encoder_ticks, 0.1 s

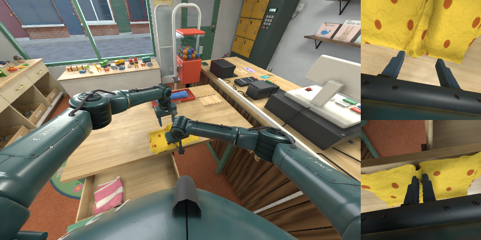R joints 62 9 -87 80 47 -69 49, 504 45 828, 32 15 -94, -44 90 -1, 8. L joints 81 8 -103 43 93 -73 -119, 606 100 868, 2 1 -100, -43 90 0, 64. Torso joints 435. Base. Head 2 44. Camera 111 3 1367, 72 3 -69, 4 -100 0
2757,2156,1053,2954,2587,1258,2605,8,2971,2134,875,2535,3111,1217,696,64,435,0,0,2048,2072,2548

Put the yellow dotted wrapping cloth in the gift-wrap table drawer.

2757,2156,1053,2955,2587,1258,2605,4,2955,2123,876,2513,3105,1228,688,64,435,0,0,2048,2071,2549
